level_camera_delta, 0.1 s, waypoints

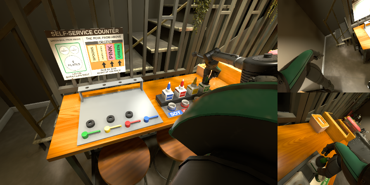R 455 403 696, 1 100 1, 77 -1 64, 48, tips 14 15 124, 24 78 125, 6 78 126, -10 40 62, -22 39 56. L -492 -13 -126, 0 100 0, 71 0 -71, 96, tips 15 12 123, 21 -106 124, 4 -106 125, -13 -107 122, -28 -104 102. Base. Head -45 36. Camera 524, 0 59 81, 100 -1 0

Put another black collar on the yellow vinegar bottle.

R490445489500489500504t501498500i500502500m500502499r500500502l501500503 L500501500500500500500 B500500500 E501500
